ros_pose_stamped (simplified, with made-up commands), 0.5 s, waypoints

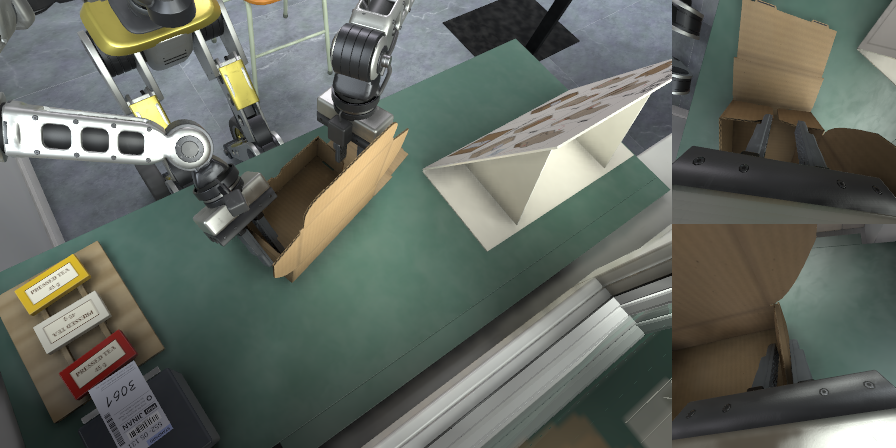R 572 -107 30, 68 18 -71, 25 -97 0, 17. L 514 90 63, 16 -1 -99, 96 25 15, 33. Base. Camera 788 -218 663, -29 32 -90, 58 81 11
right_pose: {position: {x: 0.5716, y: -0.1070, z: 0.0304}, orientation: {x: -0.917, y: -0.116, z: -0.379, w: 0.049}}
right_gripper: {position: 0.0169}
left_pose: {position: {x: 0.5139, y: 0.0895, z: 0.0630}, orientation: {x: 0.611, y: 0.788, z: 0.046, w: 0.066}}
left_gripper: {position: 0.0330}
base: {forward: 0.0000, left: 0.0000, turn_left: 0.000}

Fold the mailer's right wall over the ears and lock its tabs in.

right_pose: {position: {x: 0.5734, y: -0.1126, z: 0.0271}, orientation: {x: -0.917, y: -0.113, z: -0.380, w: 0.046}}
right_gripper: {position: 0.0063}
left_pose: {position: {x: 0.5137, y: 0.0920, z: 0.0467}, orientation: {x: 0.612, y: 0.788, z: 0.042, w: 0.053}}
left_gripper: {position: 0.0365}
base: {forward: 0.0000, left: -0.0002, turn_left: -0.001}
